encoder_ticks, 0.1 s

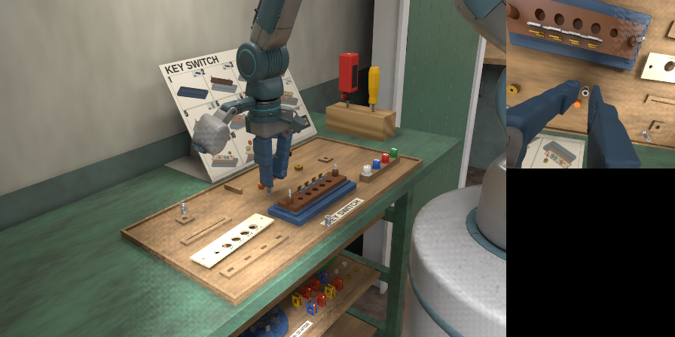R joints -16 39 112 0 29 -3, 520 136 50, 0 0 -100, -31 95 0, 19. Torso joints 219. Camera -243 485 442, 85 -35 -40, -41 -91 -6
1871,2490,3318,2047,2381,2018,19,219

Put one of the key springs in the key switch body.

1873,2497,3316,2058,2378,2006,19,219
